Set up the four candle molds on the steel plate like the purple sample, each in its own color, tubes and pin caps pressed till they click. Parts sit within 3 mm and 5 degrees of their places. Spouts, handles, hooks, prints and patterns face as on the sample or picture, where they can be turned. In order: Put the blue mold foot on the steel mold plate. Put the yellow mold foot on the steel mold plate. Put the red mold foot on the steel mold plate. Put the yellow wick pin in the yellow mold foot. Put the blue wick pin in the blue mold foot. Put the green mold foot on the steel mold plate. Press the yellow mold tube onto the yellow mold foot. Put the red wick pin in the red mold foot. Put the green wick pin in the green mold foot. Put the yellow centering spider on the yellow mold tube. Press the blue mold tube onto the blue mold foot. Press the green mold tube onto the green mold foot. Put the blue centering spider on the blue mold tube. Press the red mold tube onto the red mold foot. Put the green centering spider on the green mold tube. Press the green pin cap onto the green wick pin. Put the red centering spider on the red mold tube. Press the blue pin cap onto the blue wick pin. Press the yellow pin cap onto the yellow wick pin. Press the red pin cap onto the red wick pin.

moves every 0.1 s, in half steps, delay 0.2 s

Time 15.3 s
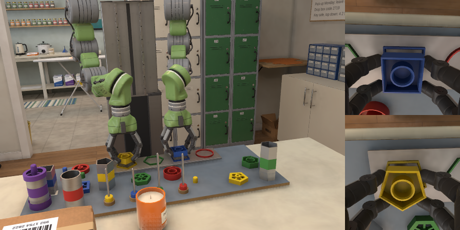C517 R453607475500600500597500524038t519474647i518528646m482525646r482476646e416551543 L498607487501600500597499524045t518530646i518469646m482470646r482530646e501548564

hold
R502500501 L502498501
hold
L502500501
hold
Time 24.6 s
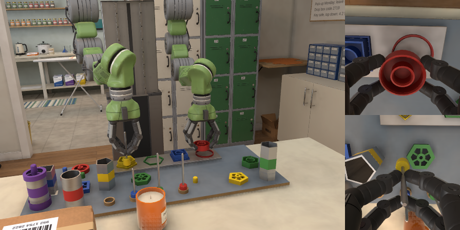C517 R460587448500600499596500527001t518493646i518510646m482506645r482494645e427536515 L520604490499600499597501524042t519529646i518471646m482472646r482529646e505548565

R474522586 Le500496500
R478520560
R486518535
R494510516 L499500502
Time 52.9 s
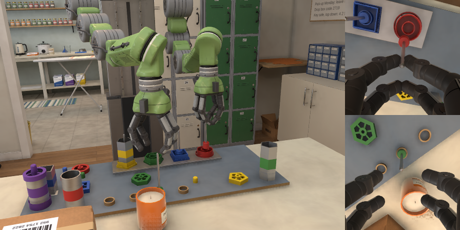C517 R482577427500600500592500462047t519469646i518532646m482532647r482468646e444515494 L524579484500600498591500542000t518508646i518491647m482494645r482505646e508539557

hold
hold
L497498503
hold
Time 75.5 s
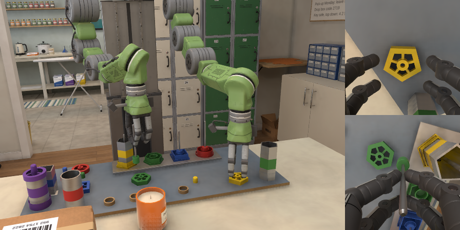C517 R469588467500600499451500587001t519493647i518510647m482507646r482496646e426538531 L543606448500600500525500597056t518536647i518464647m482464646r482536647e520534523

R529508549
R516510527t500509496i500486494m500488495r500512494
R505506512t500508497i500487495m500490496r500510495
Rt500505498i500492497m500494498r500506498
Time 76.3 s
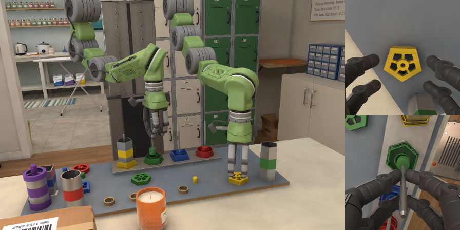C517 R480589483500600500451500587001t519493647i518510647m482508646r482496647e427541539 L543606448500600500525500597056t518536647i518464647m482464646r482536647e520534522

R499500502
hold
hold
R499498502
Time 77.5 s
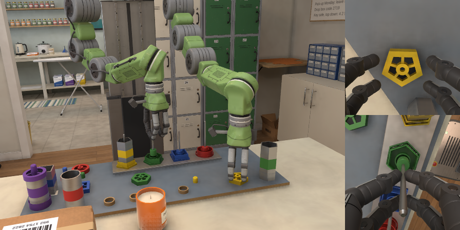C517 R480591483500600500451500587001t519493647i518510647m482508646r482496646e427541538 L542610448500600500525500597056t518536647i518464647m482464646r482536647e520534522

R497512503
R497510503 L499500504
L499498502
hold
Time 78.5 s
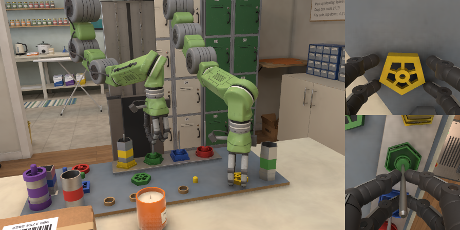C517 R480595483500600500451500587002t519492647i518510647m482508646r482496646e427543539 L542613448500600500525500597056t518536647i518464647m482464646r482536647e521533521

hold
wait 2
Rt500503499i500496499m500497499r500503499 L497498503500502500500t500495500i500505500m500505500r500495500
R499498502t500499500i500499500m500499500r500501500
Ri500501500m500501500r500499500 L499498504500502500500t500495500i500505500m500505500r500495500
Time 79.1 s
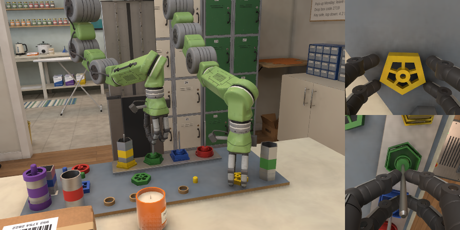C517 R480595483500600500451500587002t519492647i518510647m482508646r482496646e427543539 L543613448500600500526500597056t518536647i518464647m482464646r482536647e521533521

R499496502t500498500i500502500m500502500r500498500 Lt500495500i500505500m500505500r500495500
Rt500498500i500502500m500502500r500498500 L499498502t500495500i500505500m500505500r500495500
R496494502t500497500i500503500m500503500r500497500 Lt500494500i500505500m500505500r500495500
R487480497500508500500t500492500i500508500m500508500r500489500 Lt500499500i500505500m500501500r500495500
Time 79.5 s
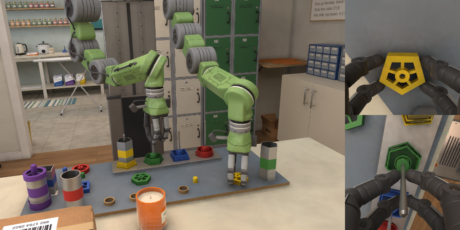C517 R480594483500600500451500587006t519490647i518512647m482510647r482494647e427543539 L543613448500600500527500596043t518529647i518470647m482470647r482530647e521533521

R475466489500516500500t500488500i500512500m500513500r500484500 Li500501500r500495500
R453458475500532500500t500484500i500516500m500517500r500481500 Lt500496499i500504499m500503499r500497499
R429454463500548500500t500483500i500517500m500519500r500481500 L499496504t500491498i500509498m500510498r500493498
R410454452500562500500i500511500m500512500 L496482505t500490497i500513496m500512497r500490497
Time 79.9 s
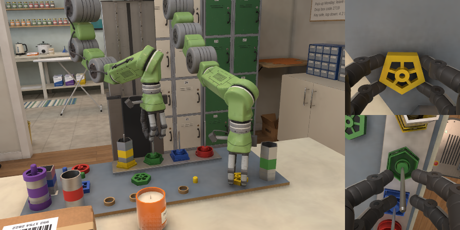C517 R476590481500600500458500591026t519480647i518521647m482519647r482482647e426542539 L543613448500600500527500596041t518528647i518471647m482471647r482527647e521533521

R398460447500570500500 L490464502i500513497
R392474445500572500500m500502500 L472454502500506500500r500492498
R392490445500574503500 L451452503500514500500i500512497m500509498
R392504445500574503500 L422452505501524498500t500490498i500514497m500511498r500491498
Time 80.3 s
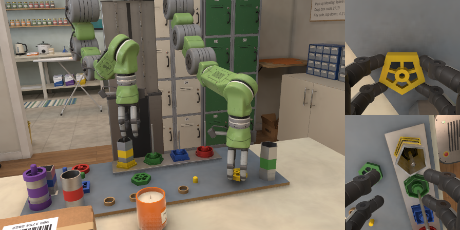C517 R457581470501600500504500600053t519466647i518534647m482534647r482466647e421539536 L541609448500600500527500596038t519526647i518472647m482474646r482525646e520534522

R391512443499574502500 L401454508501532498500t500489497i500515496m500512497r500489497
R392518442500574500500 L388454515500536500500t500488496i500517495m500514496r500488496
R393520443499572502500 L382454518502538501500m500513496
R394524446499572502500 L381456522502540501500t499489497r500489497
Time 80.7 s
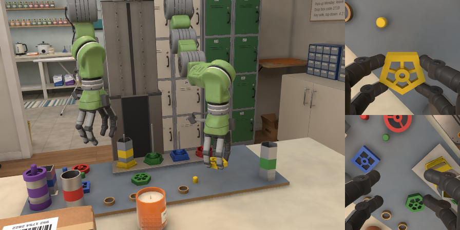C517 R434582458501600500556500583053t519465647i518534647m482534647r482466647e415540531 L524599449501600499545500589038t519526647i518472647m482474646r482524646e512537525

R396526446499572502500 L382456528502540501500i500516496
R405524451499566502500 L382458534502540501500
R422520459499556502500 L385460539503540500500
R445516472499538502500 L389464544503538500500e453488521
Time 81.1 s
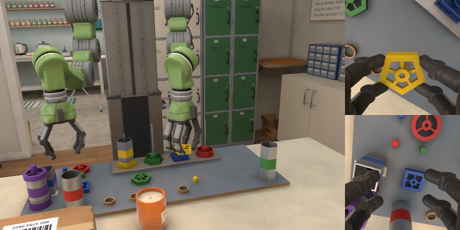C517 R411588446501600501591499542053t519465647i518534647m482534647r482466647e408543522 L498589454500600499569500572038t519526647i518472647m482475646r482524646e502539530

R469510484499522502500e492498488 L389468550502538501500e458486525
R488504495499510502500 L392474555502540501500
L398482558502540501500
L409488554502534501500
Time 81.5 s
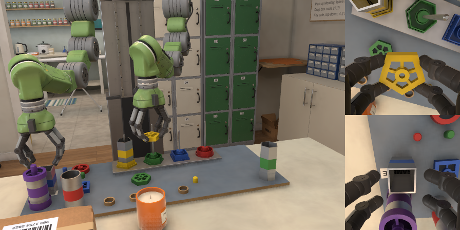C517 R400591440500600501598499518053t519465647i518534647m482534647r482466647e404543516 L474582463501600500587500550038t519526647i518472647m482475646r482524646e492538536

L424496549502530501500
L448506537502522501500t500490497i500514496m500510498r500492498
L471512522500512500500t500492498i500512497m500507499r500494499
L488510511
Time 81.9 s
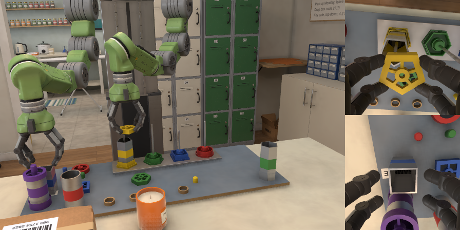C517 R400591440500600500598500517053t519465647i518534647m482534647r482466647e404543516 L455580474501600500596499527038t519526647i518472647m482475646r482524646e484538542

L499502504500502503500t499491498m500508498
L503498503500500503500
L503498503
hold
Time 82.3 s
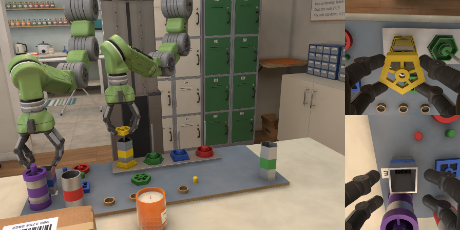C517 R400591440500600500598500517053t519465647i518534647m482534647r482466647e404543516 L453582475500600500597500523038t519526647i518472647m482474646r482525646e483539544

hold
hold
R503496503 L503498503
hold
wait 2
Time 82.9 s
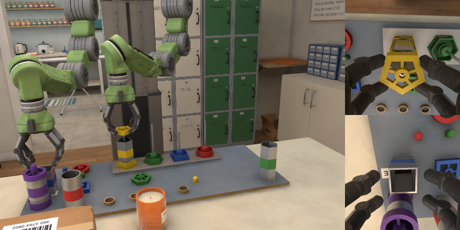C517 R400591440500600500598500517053t519465647i518534647m482534647r482466647e404543516 L453582475500600500597500524038t519526647i518472647m482474646r482525646e483539544

R502512504 L503502503500504500500
R502526504 L504506501500506500500
R502532501 L504512501
R502534501 L502514501500502500500
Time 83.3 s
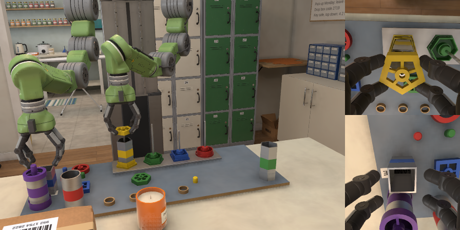C517 R401592440500600500598500517053t519465647i518534647m482534647r482466647e404543516 L453582475500600500597500523038t519526647i518472647m482474646r482525646e483539544

R500534503 L500514503
R500530503 L500512503
R500522503 L502514504
R502514504 L502514504
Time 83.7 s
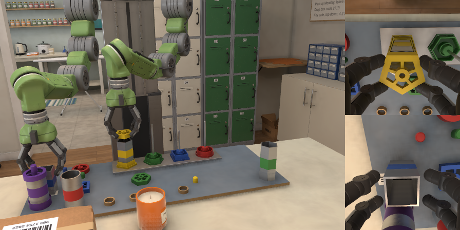C517 R401600440500600501598500518053t519465647i518534647m482534647r482466647e404546516 L453585475500600500598500520038t519526647i518472647m482474646r482525646e484540544

L502514504
R503500503 L503514503
L502512501
L502510501
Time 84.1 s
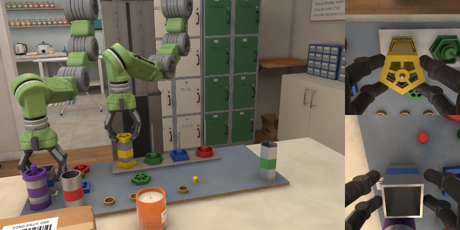C517 R401603440500600500598500517053t519465647i518534647m482534647r482466647e404547517 L453588475500600500598500520038t519526647i518472647m482474646r482525646e484542544

hold
L502500504
Lt500489497i501514496m501510497r501491498
Lt500488496i501516495m501512496r501489497
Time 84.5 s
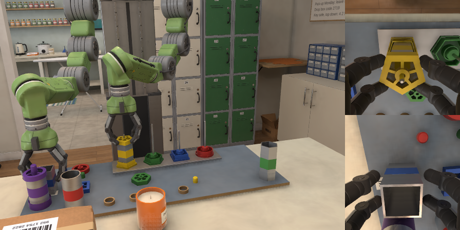C517 R401604440500600500598500517053t519465647i518534647m482534647r482466647e404547517 L453590475500600500598500520038t519526647i518472646m482474646r482525646e484543544

Rt500503500i500496500m500497500r500503500 Lt500491498i500513497m500509498r500491498
Rt500506500i500494500m500495500r500505500 Lt500497499i500504499m500503499r500497499
R500498503500498500500m500495500r500505500 L503498503t500501500i500499500m500499500r500501500
Rt500506500i500494500m500495500r500506500 L503496503t500501500i500499500m500498500r500502500
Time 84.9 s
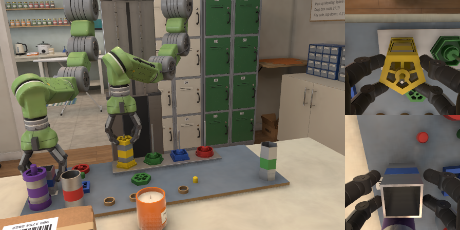C517 R401604440500600500598500518050t519467647i518533647m482533647r482467647e404547517 L453590475500600500598500520038t519527647i518473646m482475646r482524646e484543545

Rt500506500i500493500m500495500r500506500 Lt500502500i500498500m500498500r500502500
Rt500506500i500493500m500495500r500506500 L500496503t500502500i500498500m500498500r500503500
Rt500503499i500495498m500497499r500503499 L500492503t499506500i500494500m500494500r500507500
Rt500507497i500489496m500491497r500509497 L500476503t499508500i500493500m500492500r500509500
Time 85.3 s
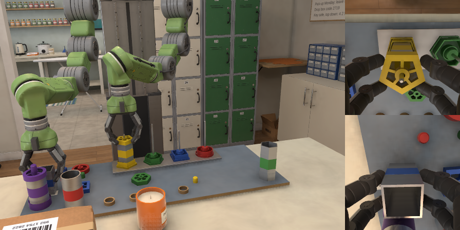C517 R401604440500600500598500518039t519473647i518528648m482528647r482472647e404547517 L453590475500600500598500521043t519529647i518470646m482472646r482527646e484543545

Rt500511496i500484494m500486495r500514495 L503460503t500506500i500495500
Rt500512496i500482494m500484495r500516495 L513454498
R503492503i500483495m500485496 L528458489
R506472505 L552466479
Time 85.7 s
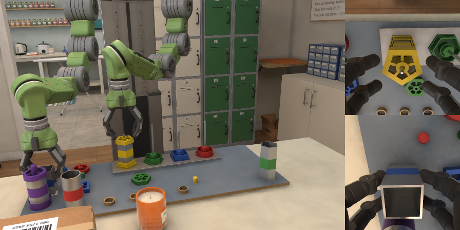C517 R401604440500600501598500518037t519474647i518527647m482527646r482474646e404547517 L454584475500600500598500520056t518536647i518464646m482465646r482535646e484541544

R515450510499502502500 L576476470
R537438518 L595484463500498500500
R559434529500500500500 L607490460
R583436542 L613494463
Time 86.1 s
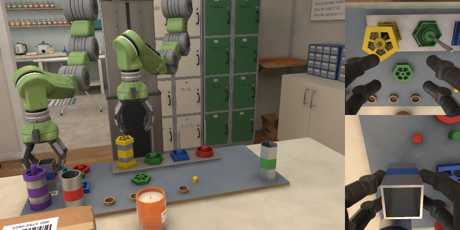C517 R403597441500600500598500518037t519474646i518527647m482527646r482474646e404546517 L466578469500600500598500521057t519537647i518464646m482464646r482536646e487537541

R598436549500498500500 L616496465
R608438552 L617500468
R611440555501498498500 L617502471498498499500
R611442555501496498500 L616502475
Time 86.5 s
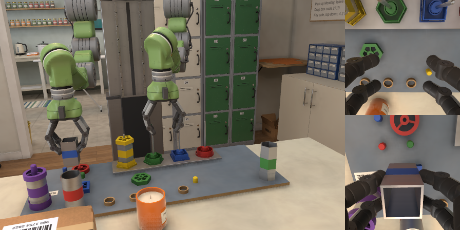C517 R421583449499600499598501518037t519474646i518527647m482527646r482474646e410544523 L490577461499600501598500521057t519537647i518464646m482464646r482536646e496534536

R609442554 L616504478
R609446554503498500500 L616506481
R611452555503498500500 L618508485
R611458555 L618506488498498499500
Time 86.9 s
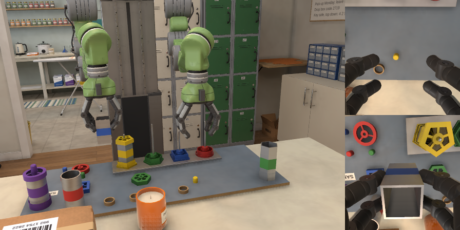C517 R444571461500600499598501520037t519474646i518527647m482527646r482474646e417538528 L516578455499600501598500522057t519537647i518464646m482464646r482536646e506532531

R608464555501498498500 L618506491
R608474555 L617506495
R608484555501498498500 L615506498
R605498553501496498500 L602504500e553466484
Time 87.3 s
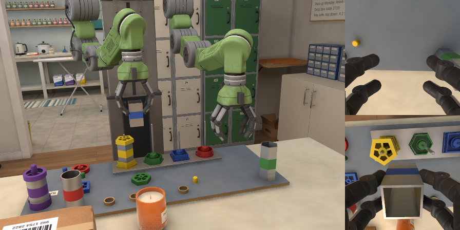C517 R468563472499600499598501521037t519474646i518527647m482527646r482474646e426529531 L542580452499600501597501523057t519537647i518464646m482464646r482536646e518528526

R601514552 L587504503
R587540546 L560502504
R570562536500498497500 L534500503
R540578524 L513498503
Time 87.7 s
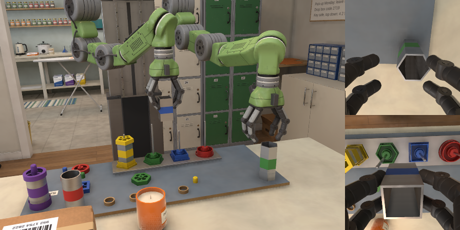C517 R491565483499600500597501523037t519474646i518527647m482527646r482474646e436528532 L563582452499600501597501523057t519537647i518464646m482464646r482536646e530522522

R518584513
R503582505
R497576500
R496560499
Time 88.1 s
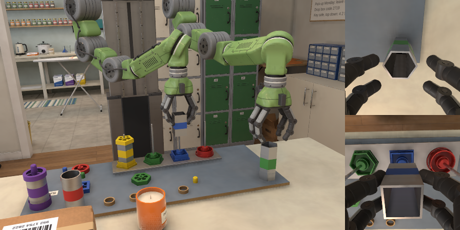C517 R500582487499600500597501524037t519474646i518527647m482527646r482474646e442541533 L567582452500600500597500523057t519537647i518464646m482464646r482536646e532520522

R496540502
R496518502
hold
hold
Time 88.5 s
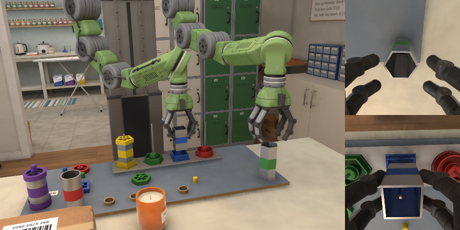C517 R499593487500600500597500524037t519474646i518527647m482527646r482474646e440547534 L566582452500600500597500523057t519537647i518464646m482464646r482536646e532520522

hold
hold
hold
R496498499 L493496502
hold
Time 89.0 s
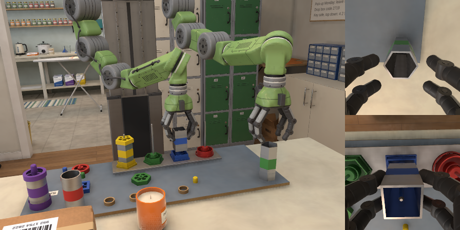C517 R499594487500600500597500524037t519474646i518527647m482527646r482474646e440548534 L566582452500600500597500523057t519537647i518464646m482464646r482536646e532520522

hold
R496498502
L497498503
Rt500513496i500481494m500483495r500518494 L497500503t500498500i500502500m500502500r500498500
R497500503t500521493i500471489m500473490r500528489 L497512503t500495500i500505500m500505500r500495500
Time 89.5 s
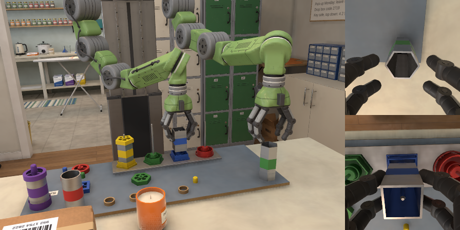C517 R499594487500600500597500524037t519474646i518527647m482527646r482474646e440548534 L566582452500600500597500523057t519537647i518464646m482464646r482536646e532521522

R496504505t500524491i500466486m500468487r500533486 L496526502t500495500
R495510503 L496536502t500495499i500507499m500507499r500493499
R496512502 L496542502t500498500i500501500m500501500r500499500
R499512502 L497540503498498499500i500500501m500500501
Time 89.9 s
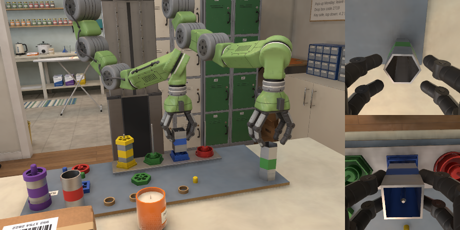C517 R499595487500600500597500524036t519475646i518526646m482526646r482475646e439548535 L566586452500600500597500523048t519532647i518468646m482468646r482532646e532522522

R499512502 L497536503i500499501
R497514503 L497528503
R496516502 L497518503
R496516502
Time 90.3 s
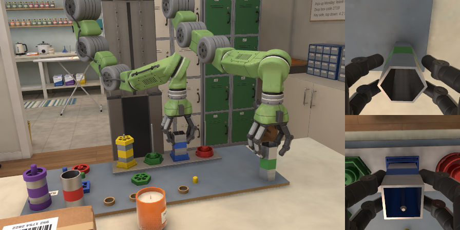C517 R499597487500600500597500524036t519475646i518526646m482526646r482475646e439549535 L566594452500600500597500524046t519531647i518469647m482469647r482531646e532524522

R496516502 L497500503
R496520505
R495528503
R493534505
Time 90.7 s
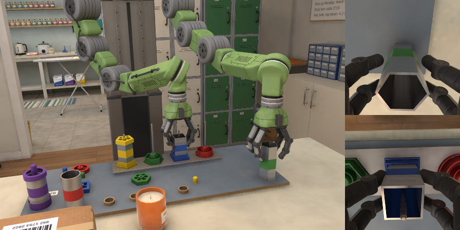C517 R499600487500600500597500524036t519475646i518526646m482526646r482475646e439550535 L566597452500600500597500524046t519531647i518469647m482469647r482531646e532524521

R493536505
R493536505
hold
R495526503
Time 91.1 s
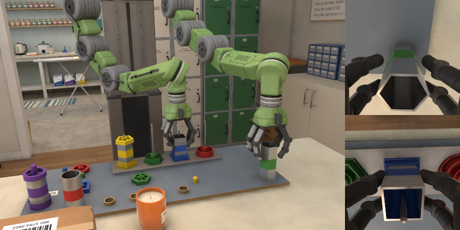C517 R499601487501600499597499524035t519475646i518526646m482526645r482475645e439550535 L565597452500600499597500524046t519531647i518469647m482469647r482531646e532524521

R495514503
R495506503
R496500502
R496498502
hold
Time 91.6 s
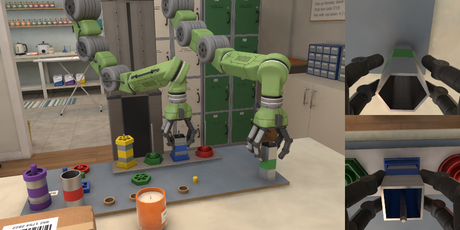C517 R499601487501600500597500524035t519475646i518526646m482526645r482474645e439550535 L566597452500600500597500524046t519531647i518469647m482469647r482531646e532524521

hold
hold
R496500505
R496500505
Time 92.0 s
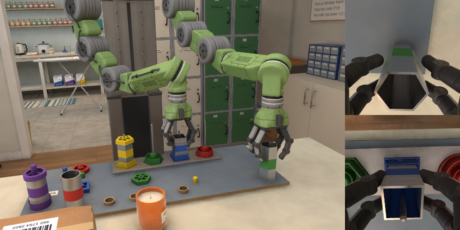C517 R499600487500600500597500524036t519475646i518526646m482526646r482474646e439550535 L566597452500600500597500524046t519531647i518469647m482469647r482531646e532525521

R496502505
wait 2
Rt500513496i500480494m500482495r500519495 Lt500495500i500506500m500505500r500496501
R496500505t500501500i500498500m500498500r500502500 L496498502500498500500
R495498503t500499500i500501500m500501500r500499500 Lt500495500i500506500m500505500r500495500
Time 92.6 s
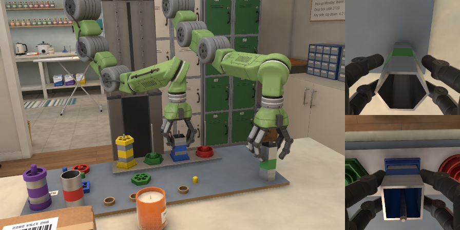C517 R498600487500600500597500524036t519475646i518526646m482526646r482475646e438550535 L566597452500600500597500524046t519531647i518469647m482469647r482531646e532524521

Rt500499500i500501500m500501500r500499500 L497496503t500495500i500506500m500505500r500494500
R497498503t500498500i500501500m500501500r500499500 Lt500495500i500506500m500505500r500494500
R497490503t500498500i500501500m500501500r500498500 Lt500499500i500501500m500505500r500495500
R499458502t500492500i500508500m500508500r500491500 Lt500500499m500501499r500494499
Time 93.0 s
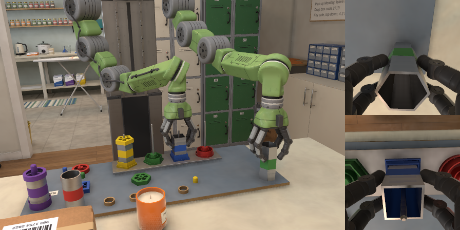C517 R498600487500600500597500524040t519472646i518529647m482529646r482473646e438550535 L566597452500600500597500525034t519525647i518475647m482475647r482526647e532524521

R497422497t500491500i500509500m500510500r500490500 Lt500494498i500508497m500506498r500494498
R488402490m500507500 Lt500490498i500514496m500511497r500490497
R477404478 L495494503t500490498i500514496m500512497r500490497
R460424458 L489472507500502500500r500490497
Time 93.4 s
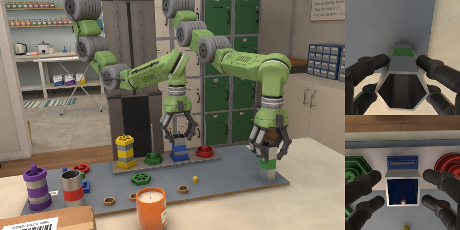C517 R498592487500600500597500524054t519465646i518535647m482535646r482466646e439548535 L566597452500600500597500525032t519524647i518476647m482477647r482522647e532524521

R441450439t500499500 L480450514
R423478429 L460438529i500514496r500489496
R412502425 L435436542t499490497i500515495m500513496r500487496
R405520427 L413436552t499489496i500517494m500514495r500486495
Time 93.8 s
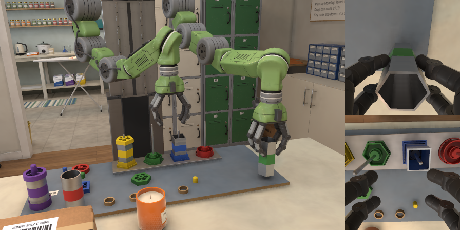C517 R491576478500600500597500524060t519462646i518538647m482538646r482462646e438539530 L564592453500600500597500524030t519523647i518477647m482478647r482522647e531526523

R404532431 L400438559t500488496m500515495r500485495
R400544436 L391440560
R399550440 L388442554
R396556446 L386444547
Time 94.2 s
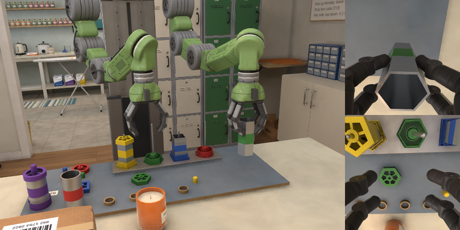C517 R471580462500600501597500524060t519462646i518538647m482538646r482462646e431541524 L548579463501600499597500524029t519522647i518477647m482478646r482522646e521532535

R394558449 L384446543
R391558455 L383450539503498503500
R393556462 L381454535
R403550469 L380460529
